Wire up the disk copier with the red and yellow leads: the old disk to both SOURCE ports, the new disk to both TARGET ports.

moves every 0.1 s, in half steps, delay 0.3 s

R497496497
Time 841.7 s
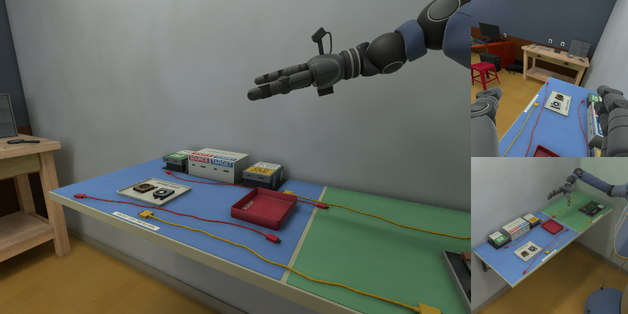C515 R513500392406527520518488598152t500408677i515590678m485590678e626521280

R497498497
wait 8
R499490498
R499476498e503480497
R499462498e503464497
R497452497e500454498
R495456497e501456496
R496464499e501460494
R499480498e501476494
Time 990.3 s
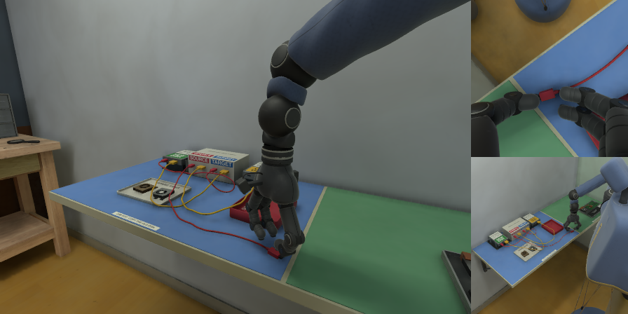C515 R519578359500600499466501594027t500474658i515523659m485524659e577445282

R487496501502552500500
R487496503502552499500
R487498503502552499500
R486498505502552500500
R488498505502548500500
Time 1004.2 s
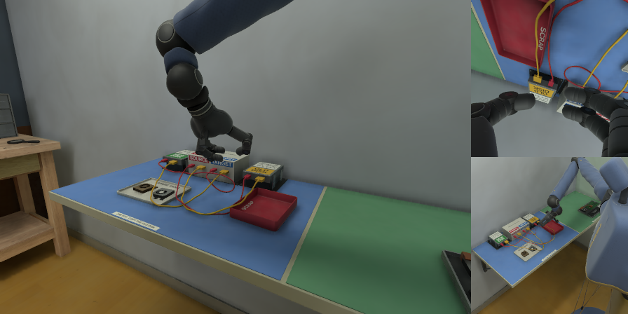C515 R496547420539575553409522535041t500468658i515531660m485531660e556429364

hold
hold
hold
hold
hold
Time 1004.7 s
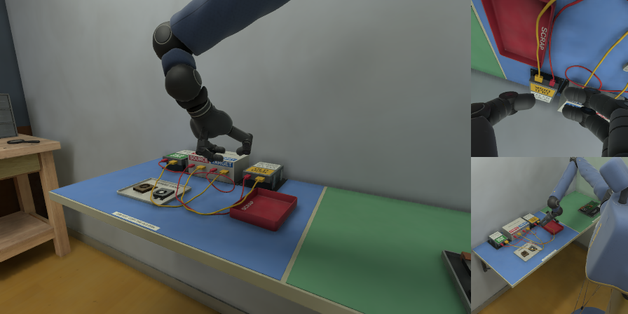C515 R496547420540575553409522536041t500468658i515531660m485531660e554428367

hold
hold
hold
hold
hold
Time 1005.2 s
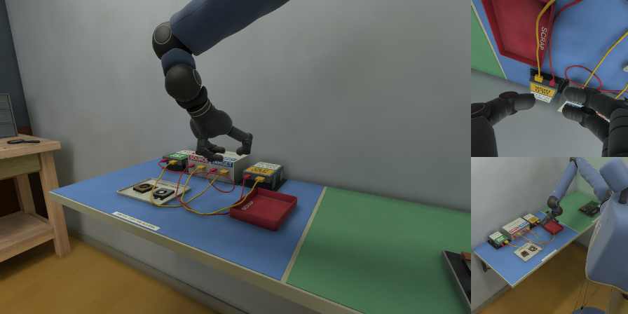C515 R496547420540575553410522536041t500468658i515531660m485531660e554428367

hold
hold
hold
hold
hold
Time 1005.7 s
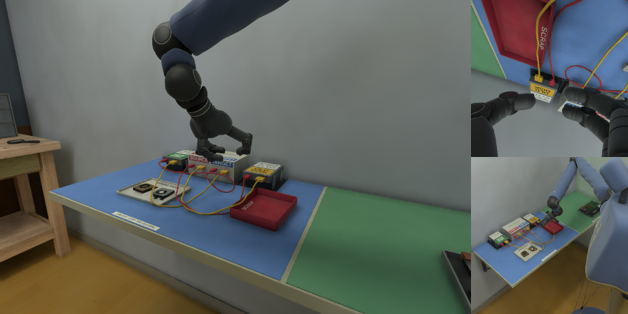C515 R496547420540575553410522536041t500468658i515531660m485531660e554428367

done
